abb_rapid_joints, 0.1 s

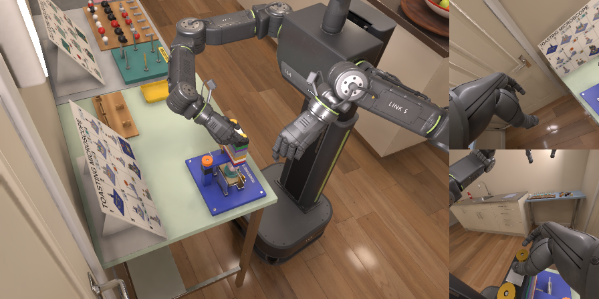R joints 87 20 -89 79 144 -70 -14, 422 67 257, -76 13 -64, 17 99 0, 23, tips 12 14 104, 12 64 105, 5 36 62, -8 33 55, -18 33 49. L joints 144 66 -111 112 95 -81 43, 472 281 419, 0 0 -100, -100 4 0, 33, tips 13 -8 105, 12 -70 105, 5 -37 62, -9 -34 56, -18 -32 50. Torso joints 739. Base. Camera 926 606 1046, -41 -50 -76, -81 58 6
T_ROB_R: MoveAbsJ [87.3,20.2,-88.8,79.3,144.5,-70.0,-14.5], vmax, fine, tool0;
T_ROB_R: g_MoveTo 23.1;
T_ROB_R: Set_thumb [12.0,14.4,104.0];
T_ROB_R: Set_index [12.3,63.8,105.1];
T_ROB_R: Set_middle [5.4,36.3,62.1];
T_ROB_R: Set_ring [-8.0,33.4,55.1];
T_ROB_R: Set_little [-18.2,32.6,49.4];
T_ROB_L: MoveAbsJ [143.6,65.7,-111.3,112.1,95.0,-80.8,42.9], vmax, fine, tool0;
T_ROB_L: g_MoveTo 32.9;
T_ROB_L: Set_thumb [13.0,-7.9,104.5];
T_ROB_L: Set_index [12.4,-70.2,105.3];
T_ROB_L: Set_middle [5.5,-36.7,62.1];
T_ROB_L: Set_ring [-8.6,-33.7,55.7];
T_ROB_L: Set_little [-18.2,-32.5,49.9];
Set_torso [738.6];
Set_base [0.0,0.0,0.0];

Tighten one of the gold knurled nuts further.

T_ROB_R: MoveAbsJ [87.0,18.4,-88.7,76.9,144.5,-72.0,-15.8], vmax, fine, tool0;
T_ROB_R: g_MoveTo 22.9;
T_ROB_R: Set_thumb [11.8,14.8,104.0];
T_ROB_R: Set_index [12.4,63.6,105.1];
T_ROB_R: Set_middle [5.4,36.3,62.2];
T_ROB_R: Set_ring [-8.0,33.4,55.3];
T_ROB_R: Set_little [-18.0,32.4,48.8];
T_ROB_L: MoveAbsJ [143.6,65.7,-111.3,112.2,95.0,-80.8,42.9], vmax, fine, tool0;
T_ROB_L: g_MoveTo 32.7;
T_ROB_L: Set_thumb [12.9,-8.3,104.5];
T_ROB_L: Set_index [12.4,-70.3,105.3];
T_ROB_L: Set_middle [5.5,-36.7,62.2];
T_ROB_L: Set_ring [-8.6,-33.7,55.9];
T_ROB_L: Set_little [-17.4,-32.3,49.3];
Set_base [0.0,-0.1,0.0];
